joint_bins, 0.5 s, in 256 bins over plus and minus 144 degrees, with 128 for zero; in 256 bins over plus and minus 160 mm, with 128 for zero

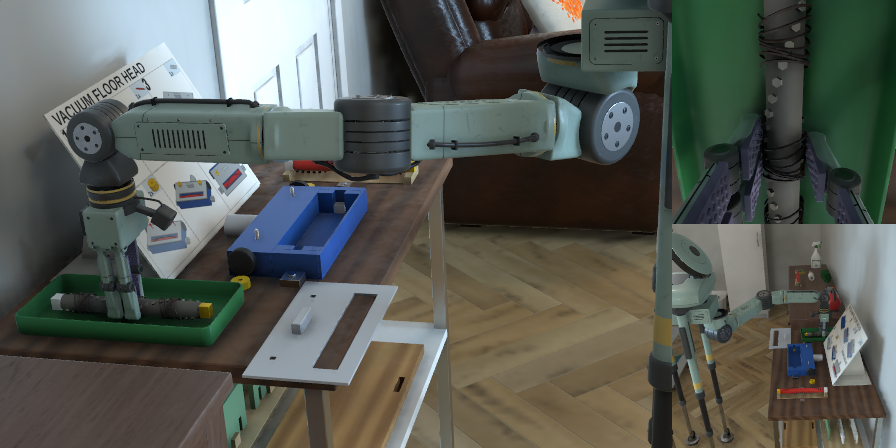R joints -54 101 98 59 -103 -89 -4, 824 274 30, 0 0 -100, 0 -100 0, 30. Torso joints 549. Base. Camera 123 1524 696, 28 -88 -38, -96 -27 -8

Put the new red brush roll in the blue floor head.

128 128 128 128 128 128 128 97 128 128 128 128
